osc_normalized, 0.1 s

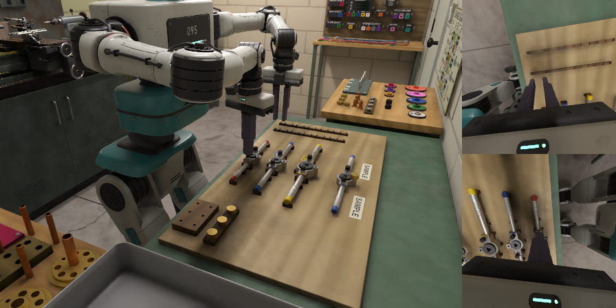R 319 -7 74, 1 0 -100, -97 26 -1, 0. L 314 277 78, 0 0 -100, 100 2 0, 21. Base. Camera 656 -789 483, -40 80 -45, 89 45 0

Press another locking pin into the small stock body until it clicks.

[0.000, 0.000, -0.017, 0.000, 0.000, 0.000, 1.00, 0.000, 0.000, 0.000, 0.000, 0.000, 0.000, 0.67, 0.000, 0.000, 0.000]
